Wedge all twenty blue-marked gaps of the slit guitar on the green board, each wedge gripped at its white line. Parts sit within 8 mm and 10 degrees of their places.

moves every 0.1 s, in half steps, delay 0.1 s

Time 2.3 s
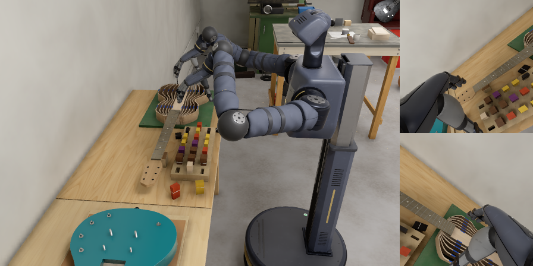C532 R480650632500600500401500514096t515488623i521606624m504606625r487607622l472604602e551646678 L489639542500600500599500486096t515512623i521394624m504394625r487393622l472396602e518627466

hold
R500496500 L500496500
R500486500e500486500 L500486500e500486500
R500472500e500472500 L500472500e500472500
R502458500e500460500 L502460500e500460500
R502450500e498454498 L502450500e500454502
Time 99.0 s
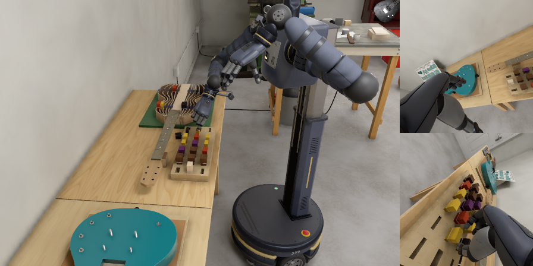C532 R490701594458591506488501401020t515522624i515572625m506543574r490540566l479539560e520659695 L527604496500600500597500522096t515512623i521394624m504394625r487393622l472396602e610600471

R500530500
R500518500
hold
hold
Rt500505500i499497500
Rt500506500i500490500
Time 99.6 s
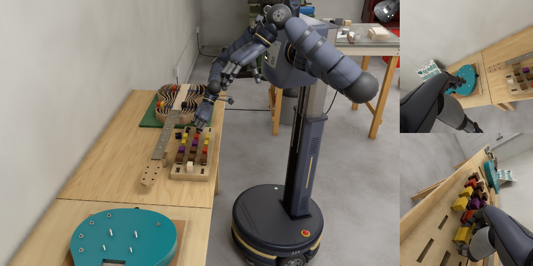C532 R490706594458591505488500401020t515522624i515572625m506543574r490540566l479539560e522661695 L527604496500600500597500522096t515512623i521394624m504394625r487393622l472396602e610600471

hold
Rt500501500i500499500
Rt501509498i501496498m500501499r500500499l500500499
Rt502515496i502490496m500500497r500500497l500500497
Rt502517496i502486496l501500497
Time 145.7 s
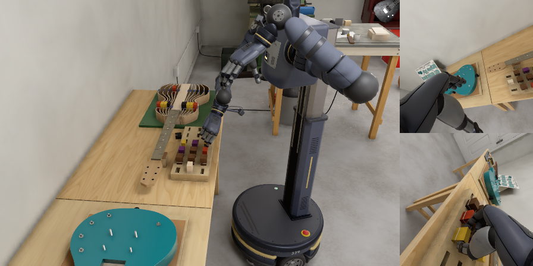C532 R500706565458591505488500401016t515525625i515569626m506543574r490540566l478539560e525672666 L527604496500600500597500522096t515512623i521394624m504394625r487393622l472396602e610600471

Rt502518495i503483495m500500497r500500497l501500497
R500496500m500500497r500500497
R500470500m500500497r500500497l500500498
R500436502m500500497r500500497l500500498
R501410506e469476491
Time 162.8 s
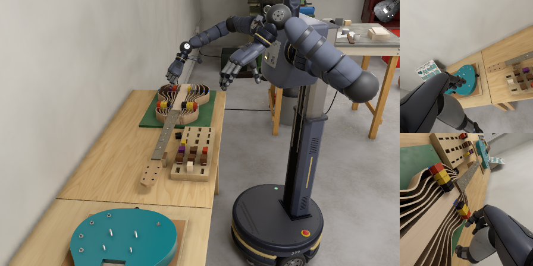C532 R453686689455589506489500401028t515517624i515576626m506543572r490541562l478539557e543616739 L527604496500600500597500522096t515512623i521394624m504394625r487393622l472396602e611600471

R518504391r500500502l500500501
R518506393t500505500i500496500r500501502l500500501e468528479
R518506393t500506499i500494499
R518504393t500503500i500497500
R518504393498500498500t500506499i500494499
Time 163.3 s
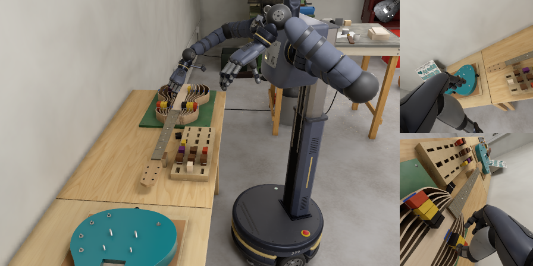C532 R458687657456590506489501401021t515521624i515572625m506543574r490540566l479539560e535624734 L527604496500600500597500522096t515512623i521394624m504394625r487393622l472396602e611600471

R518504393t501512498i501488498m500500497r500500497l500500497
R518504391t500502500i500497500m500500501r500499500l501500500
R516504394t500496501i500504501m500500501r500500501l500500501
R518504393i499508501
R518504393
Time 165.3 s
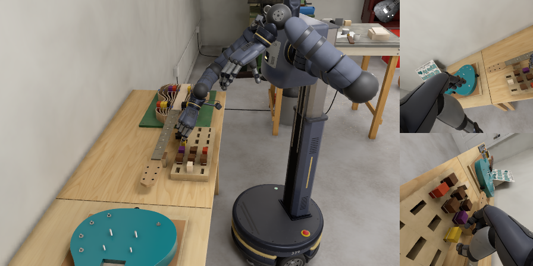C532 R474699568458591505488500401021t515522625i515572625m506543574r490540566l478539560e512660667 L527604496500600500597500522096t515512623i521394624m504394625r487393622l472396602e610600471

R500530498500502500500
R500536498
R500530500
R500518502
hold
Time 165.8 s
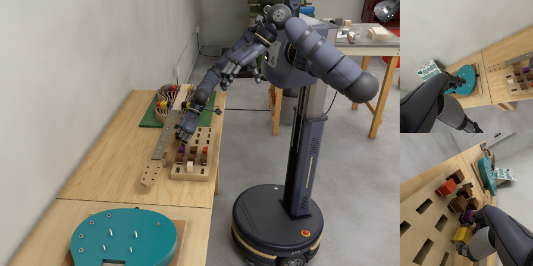C532 R474706568458591505487500401021t515522625i515572625m506543574r490540566l478539560e514662667 L527604496500600500597500522096t515512623i521394624m504394625r487393622l472396602e610600471

hold
Rt500506500i500497500
Rt500507500i500489500
R500502500i500490500
Rt500503499i500499499
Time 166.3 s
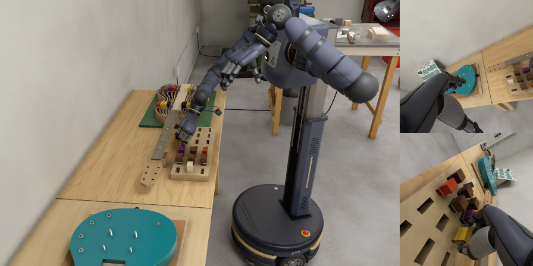C532 R474706568458591505487500401016t515525625i515570625m506543574r490540566l478539560e514663667 L527604496500600500597500522096t515512623i521394624m504394625r487393622l472396602e610600471

Rt501510497i501495498m500500498r500500498l501500498
Rt502516495i502489496m500500497r500500497
Rt501517496i502486496l501500497
Ri502485496m500500497r500500497l501500497
R502494500m500500497r500500497
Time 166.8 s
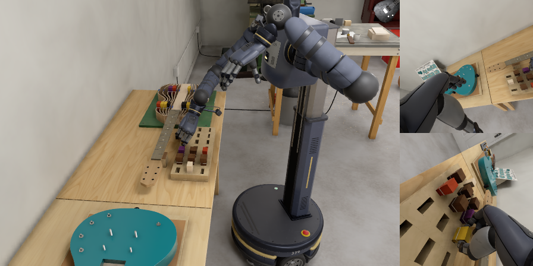C532 R474706568458591505487500401014t515527624i515569625m506543571r490540563l479539557e514663667 L527604496500600500597500522096t515512623i521394624m504394625r487393622l472396602e610600471

R502468500t502515496m500500497l501500498
R498436500m500500497r500500497l500500498
R499410506
R498404516m500500497r500501497l500500498
R495422547
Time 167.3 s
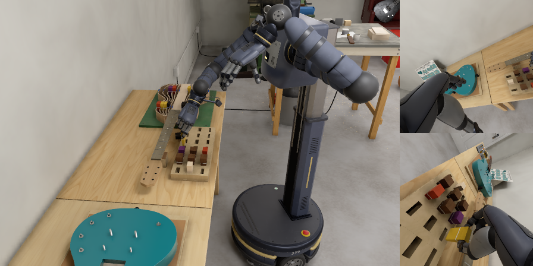C532 R474692569458590505487499401014t515527624i515569625m506544567r490540559l479539554e511659667 L527604496500600500597500522096t515512623i521394624m504394625r487393622l472396602e610600471

R493448579m500500497r500501498l500501498
R491474600e503476594
R490490608
R488498610t501515496m500501499r500501499l500501499
R490498608
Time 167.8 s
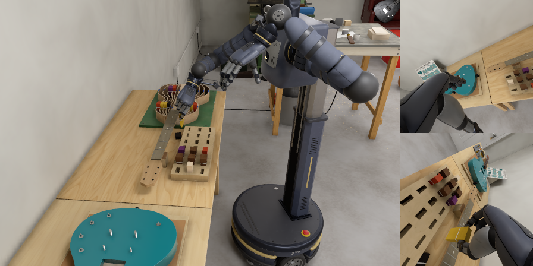C532 R471682592458590505487499401014t515527624i515569625m506544564r490541557l478540552e510653687 L527604496500600500597500522096t515512623i521394624m504394625r487393622l472396602e610600471

R490498606
R490500606m500501499r499501499l500501499
R490500608
R490500608
R490498608
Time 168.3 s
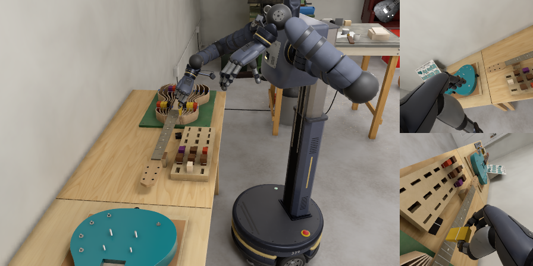C532 R469682620458590505487499401015t515527624i515569625m506545563r490543556l478542551e520644712 L527604496500600500597500522096t515512623i521394624m504394625r487393622l472396602e610600471

R490500608
R490498606
R490500608
R490500608
R490498608
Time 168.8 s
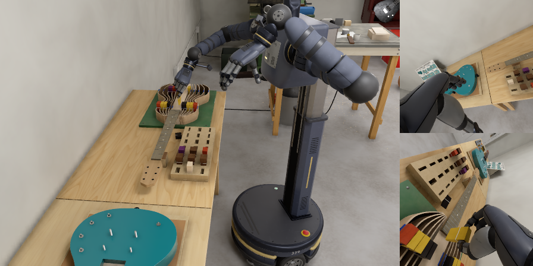C532 R466681649458590505487500401015t515527624i515569625m506545562r490543556l478542551e534628731 L527604496500600500597500522096t515512623i521394624m504394625r487393622l472396602e610600471

R488498608
R490500606500498498500
R490500606
R490498608
R490498608
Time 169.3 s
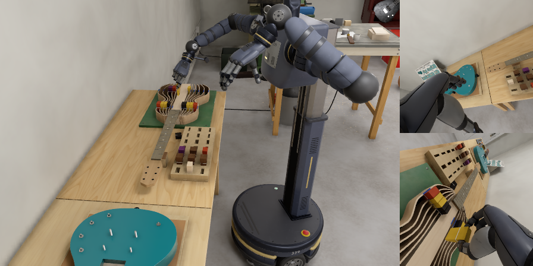C532 R463681678458591505488499401015t515527624i515569625m506545562r490543556l478542551e545613740 L527604496500600500597500522096t515512623i521394624m504394625r487393622l472396602e610600471

R490498606
R490500606
R491502604
R493514585
R495522561
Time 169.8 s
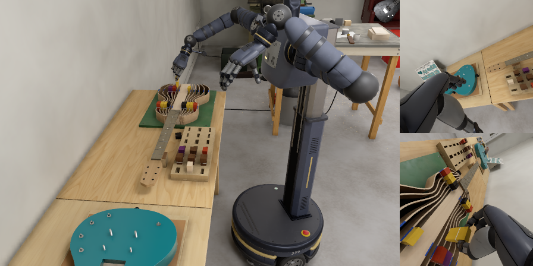C532 R460681706458591504488499401015t515527624i515569625m506545562r490543556l478542551e550605742 L527604496500600500597500522096t515512623i521394624m504394625r487393622l472396602e610600471

R497518530
R499506510
hold
hold
hold
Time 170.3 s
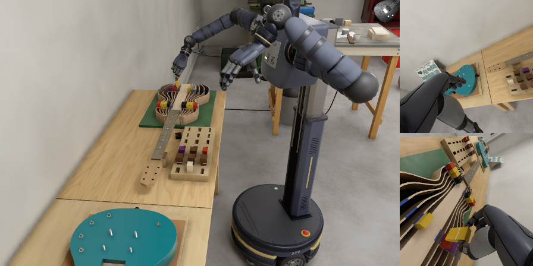C532 R459684712458591504488499401015t515527624i515569625m506545562r490543556l478542551e550606742 L527604496500600500597500522096t515512623i521394624m504394625r487393622l472396602e610600471

R500522502502500502500t501518495i503482495
R500542504502498504500t501520494i503480494
R500554502t501521494i503479494
R498550502
R500544502
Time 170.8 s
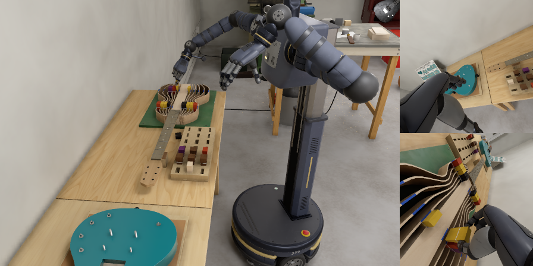C532 R459693712457590505489500401014t514527624i515568625m506545562r490543556l478542551e548609741 L527604496500600500597500522096t515512623i521394624m504394625r487393622l472396602e610600471

R503534506
R503532506
R501530506
R500520504
hold
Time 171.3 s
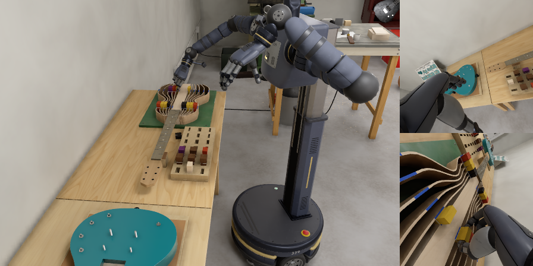C532 R459701713457590505489500401014t514527624i515568625m506545562r490543556l478542551e546615740 L527604496500600500597500522096t515512623i521394624m504394625r487393622l472396602e610600471

R500506502500500500500
hold
hold
R500500500
R500494500
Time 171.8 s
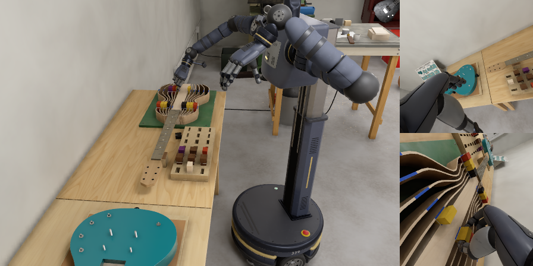C532 R459701713456590505489500401014t514528624i515569625m506545562r490543556l478542551e546616740 L527604496500600500597500522096t515512623i521394624m504394625r487393622l472396602e610600471

R500494500
R500494500
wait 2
R500498500t501511497i502489497
R500496500t499500500i499500500
R500468500t500498500i500502500
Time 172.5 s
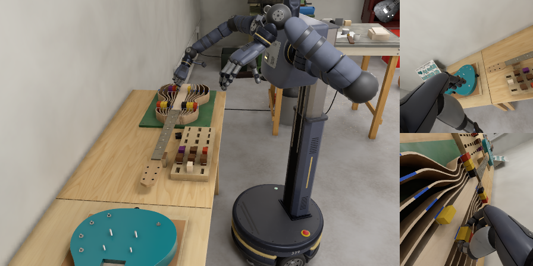C532 R459701714457590505489500401015t515527624i515569625m506545562r490543556l478542551e546615740 L527604496500600500597500522096t515512623i521394624m504394625r487393622l472396602e610600471

R502436496t500497500i500503500
R507422473t500497500i500503500
R514432444t500491500i500506500m500499504r500498502l500499501
R519460417t500493500i500504500m500499506r500498506l501498505
R523488399r500500505l500498504
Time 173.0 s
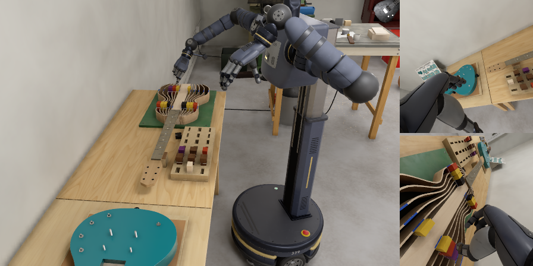C532 R461687708456590505489500401022t515522625i515573625m506545563r490542556l478542551e550606742 L527604496500600500597500522096t515512623i521394624m504394625r487393622l472396602e610600471

R526502390m500500506r500500504l501498504
R526504390m500500506r500500502l501499504
R526504390m500499505r500500502l501499504
R524504391r500500502l500500503
R524504391r500500502l500500502e472544487
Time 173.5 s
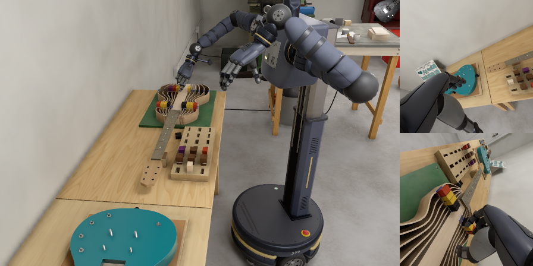C532 R467686680457590505489500401027t515518624i515576625m506544573r490541563l479539558e548609741 L527604496500600500597500522096t515512623i521394624m504394625r487393622l472396602e610600471

R526506390500500498500t500504500i500496500m500500501r500499503
R524502391t501506499i501495499m499500500r500499502l501500500
R526504390t500503500i500497500l501500500
R524502391t500506499i500495499
R524504391t501512498i501488498m501500497r500500497l500501498
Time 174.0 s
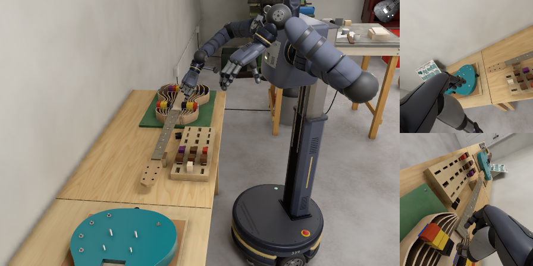C532 R474687650457590505489500401021t515522624i516572625m506543574r490540566l479539559e539624735 L527604496500600500597500522096t515512623i521394624m504394625r487393622l472396602e610600471

R524504393t500502500i500498500m501500500r500501500l500501500
R526504392t500496501i500504501r500500501l500500501
R526504390l500500501
R526504390i499504501
R526504390
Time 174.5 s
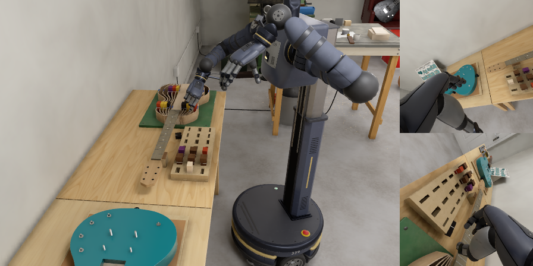C532 R481688621457590505489500401019t515523624i516571625m507543574r490540566l479539560e528646718 L527604496500600500597500522096t515512623i521394624m504394625r487393622l472396602e610600471

R526504390
R526504390
R524504393500502500500e474540394
R526504392e478532394
R526504390
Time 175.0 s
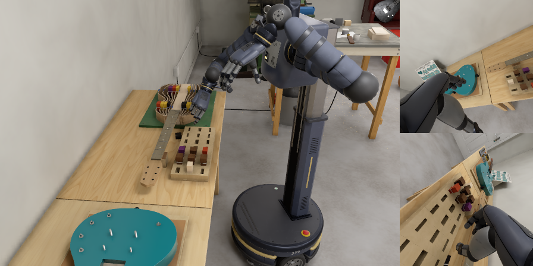C532 R488689592458590506488500401021t515522625i515573626m507543574r490540566l478539559e520661691 L527604496500600500597500522096t515512623i521394624m504394625r487393622l472396602e610600471

R526504390
R526504390
R526510392
R525518399
R518534426
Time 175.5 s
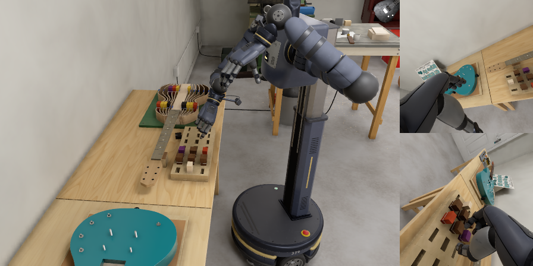C532 R496692560458590506488501401021t515522625i515573626m507543574r490540566l478539559e518666661 L527604496500600500597500522096t515512623i521394624m504394625r487393622l472396602e610600471

R511546454
R504534481
hold
R500502502
hold
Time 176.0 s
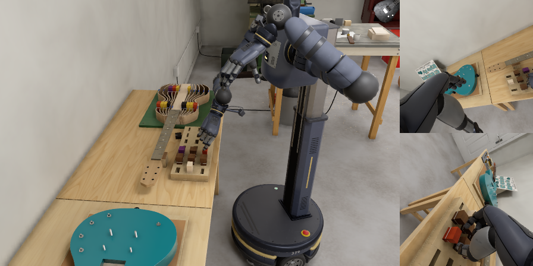C532 R498699551458590506488501401021t515522625i515573626m507543574r490540566l478539559e521668651 L527604496500600500597500522096t515512623i521394624m504394625r487393622l472396602e610600471

hold
hold
R500514500500498498500
R500530500500496498500
R500536502
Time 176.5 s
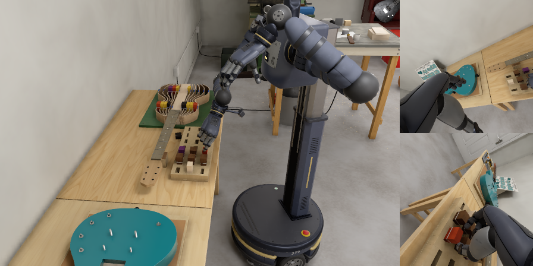C532 R498701551458591505489501401021t515522625i515573626m507543574r490540566l478539559e522668651 L527604496500600500597500522096t515512623i521394624m504394625r487393622l472396602e610600471

R500530502
R500518500
hold
hold
Rt500506500i500494500
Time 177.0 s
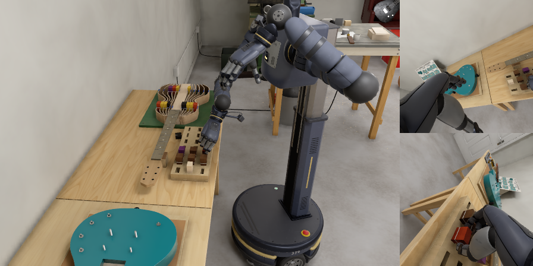C532 R498706551458591505490500401021t515522625i515572626m507543574r490540566l478539559e523670652 L527604496500600500597500522096t515512623i521394624m504394625r487393622l472396602e610600471

Ri500493500
Rt500506500i500493500
Rt500503499i501495499
Rt501509497i502490497m500500499r500500498l501500499
Rt501515496i502484495m500500497r500500497l501500497
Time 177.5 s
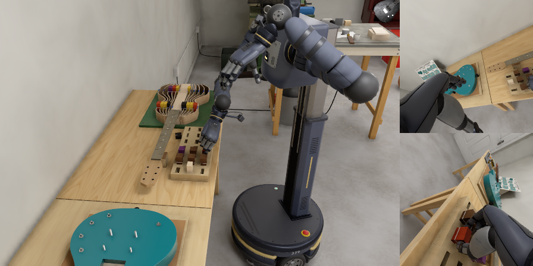C532 R498706551458591505490500401016t515525625i515569626m507543574r490540566l478539559e523670652 L527604496500600500597500522096t515512623i521394624m504394625r487393622l472396602e610600471

Rt501518495i502484495
Rm500500497r500500497
R500496500m500500497r500500497l501500498
R500468500m500500497l501500498
R498434502m500500497r500500497l500500498
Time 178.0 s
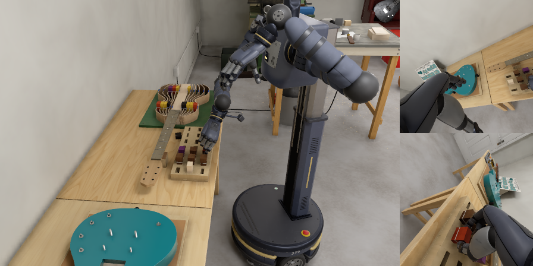C532 R498706551458591505490500401014t515526624i515567625m507543570r490540562l479539556e523670652 L527604496500600500597500522096t515512623i521394624m504394625r487393622l472396602e610600471

R499410506m500500497l500500498e469474495
R498404516
R495422549m500500497r500501497l500501498
R491448583
R489476604
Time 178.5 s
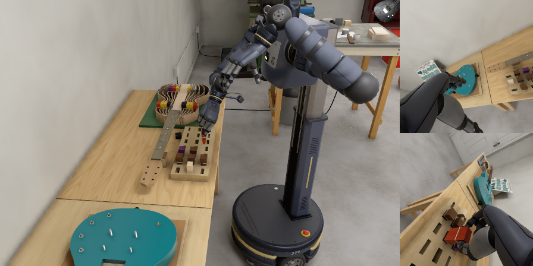C532 R497685556458591504490500401014t515526624i515567625m507543566r490540559l479540553e517664654 L527604496500600500597500522096t515512623i521394624m504394625r487393622l472396602e610600471

R490492610t502516496m500501498r500501499l500501499
R490498612500502500500
R490500610
R488502610m500501500r499502499l500501499
R488500610
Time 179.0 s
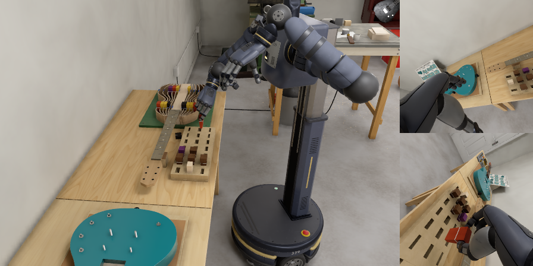C532 R494682587458591504489500401015t515526624i515567625m507544563r490541557l478541551e518663681 L527604496500600500597500522096t515512623i521394624m504394625r487393622l472396602e610600471

R488498610
R490500610
R490500608
R490500608
R490500608
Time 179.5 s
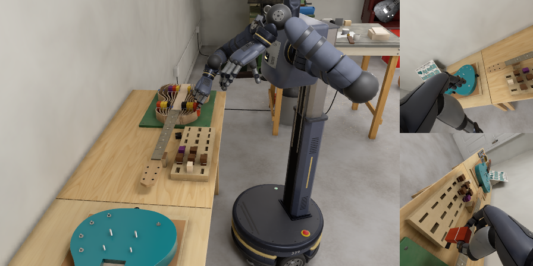C532 R491682613458591504489500401015t515526624i515567625m507545563r490543556l478542551e527652712 L527604496500600500597500522096t515512623i521394624m504394625r487393622l472396602e611600471

R488498608
R488498610
R488498610
R490500608
R490500608
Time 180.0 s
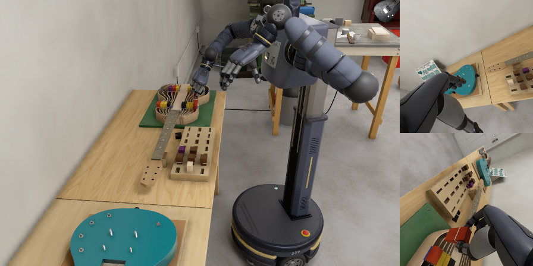C532 R488681642458591504489500401015t516526624i515567625m507545563r490543556l478542551e541625736 L527604496500600500597500522096t515512623i521394624m504394625r487393622l472396602e610600471

R490500608
R490500608
R489500600
R488498592500502500500e535446504
R490500594e539474504
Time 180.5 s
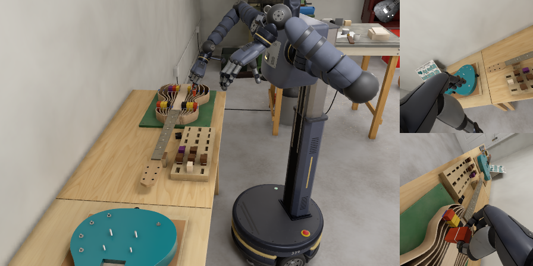C532 R485681673458591505489500401015t516526624i515567625m507545563r490543556l478542551e553597742 L527604496500600500597500522096t515512623i521394624m504394625r487393622l472396602e610600471

R489498600e543486505
R492498608
R490500608
R491508596
R492520575
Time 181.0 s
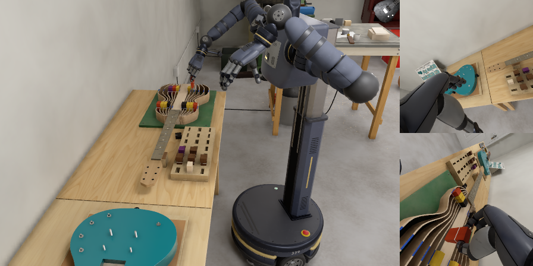C532 R482681698458591505488500401015t516526624i515567625m507545563r490543556l478542551e564592744 L527604496500600500597500522096t515512623i521394624m504394625r487393622l472396602e610600471

R495520547
R498512520
hold
hold
hold
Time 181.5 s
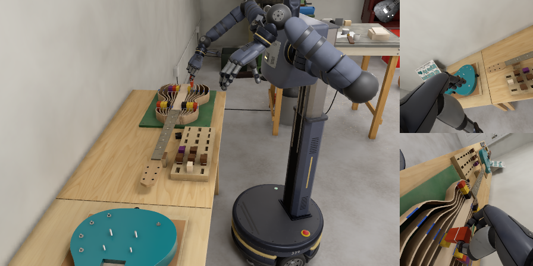C532 R481684709458591505488500401015t516526624i515567625m507545563r490543556l478542551e564594744 L527604496500600500597500522096t515512623i521394624m504394625r487393622l472396602e610600471

hold
R500520500500498500500t501519495i502482495
R502542500502496500500t502522494i503480494
R500552500t502522493
R500550500i504479493
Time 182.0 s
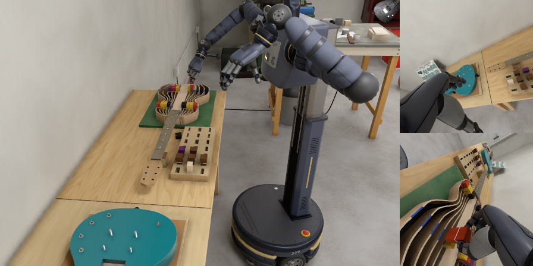C532 R482690709458591505490501401015t516526624i515567625m507545563r490543556l478542551e562596744 L527604496500600500597500522096t515512623i521394624m504394625r487393622l472396602e610600471

R500544502
R501536506
R501532508
R503528506
R502518504
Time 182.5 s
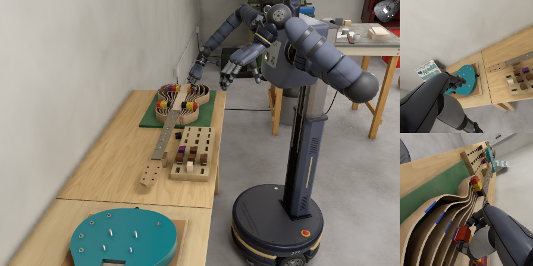C532 R481701710458591505490501401015t516527624i516568626m507545563r490543556l478542551e557601744 L527604496500600500597500522096t515512623i521394624m504394625r487393622l472396602e610600471

hold
R502506502500500500500
hold
hold
R500498500
